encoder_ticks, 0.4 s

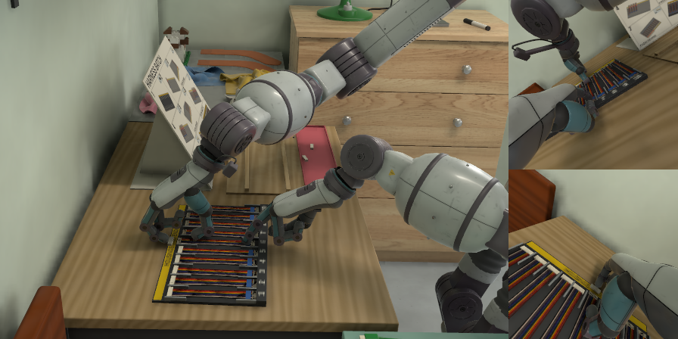R joints 56 11 -65 77 17 -71 57, 725 108 7, -9 0 -100, 99 6 -9, 26, tips 24 26 133, 25 90 135, 9 54 93. L joints 8 28 -28 121 -2 -69 38, 503 139 8, 6 -1 -100, -100 2 -6, 0, tips 44 -96 117, 41 -147 145, 7 -50 81. Torso joints 543. Base. Camera 594 1237 697, -1 -91 -42, -100 0 3
2689,2171,1306,2923,2245,1235,2694,26,24,26,133,25,90,135,9,54,93,2136,2363,1733,3425,2031,1259,2483,0,44,-96,117,41,-147,145,7,-50,81,543,0,0,2048

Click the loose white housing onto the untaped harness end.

2694,2171,1308,2923,2246,1234,2692,26,24,26,134,25,90,135,9,55,93,2156,2358,1727,3407,2055,1221,2470,0,44,-96,117,40,-129,152,7,-50,80,542,0,0,2048
